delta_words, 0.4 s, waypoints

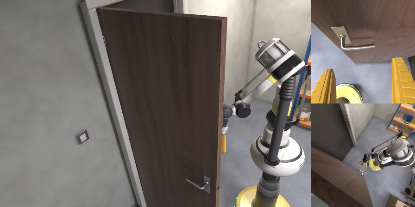R 233 1111 1068, -33 89 -31, -79 -8 61, 111. Camera 2232, -7 56 83, 99 13 0

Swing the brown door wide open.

done
